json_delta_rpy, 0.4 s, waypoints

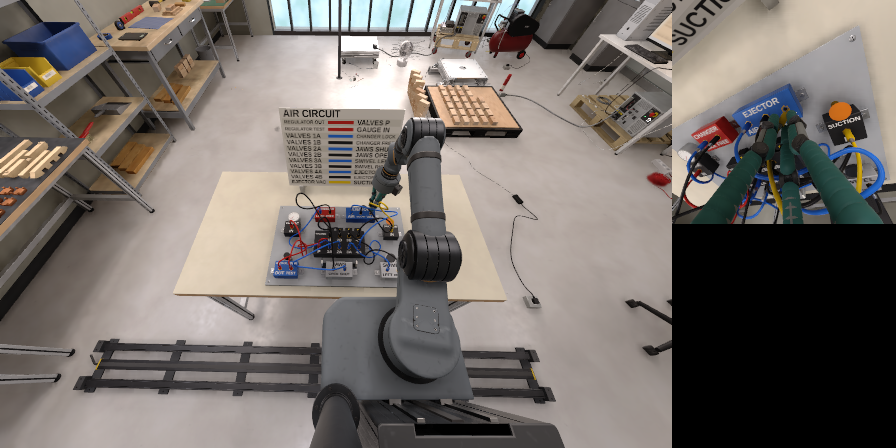R 634 -3 92, -3 17 -98, 23 -96 -18, 15. Base. Head 0 57. Camera 10 168 911, 54 0 -84, 0 -100 0

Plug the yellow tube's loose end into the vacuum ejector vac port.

{"arm": {"position": {"x": 2.0, "y": -1.8, "z": -5.0}, "rotation": {"roll": 1.0, "pitch": 2.0, "yaw": 0.5}, "grip": 0.00}}
